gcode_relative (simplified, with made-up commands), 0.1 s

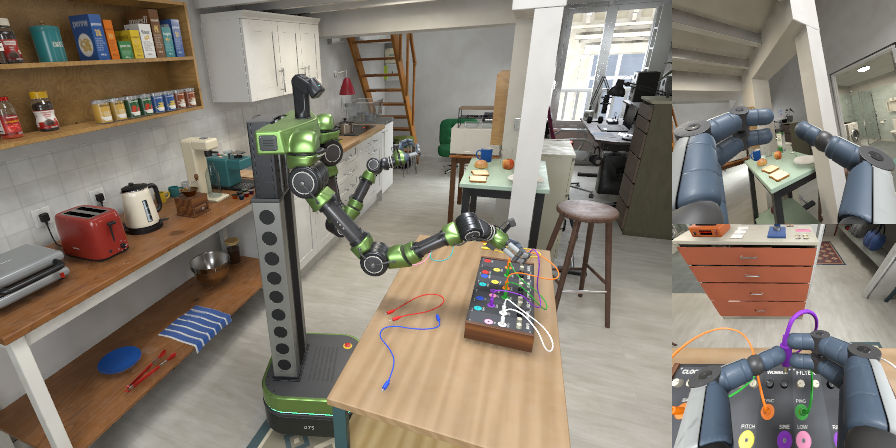R 827 -286 215, 83 -26 -49, -25 -96 9, 2, tips 0 -7 126, 12 11 131, -12 12 131. L 499 473 449, 69 52 51, 69 -69 -22, 21, tips 0 20 130, 12 -18 131, -12 -18 131. Base. Camera 353 -1549 877, -12 91 -39, 99 11 -5

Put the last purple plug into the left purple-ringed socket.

T1 G91 G1 X-17.3 Y5.6 Z-7.0 A-1.4 B-4.4 C0.0 S0.0
T2 G91 G1 X0.0 Y0.0 Z0.0 A0.0 B0.0 C0.0 S20.8
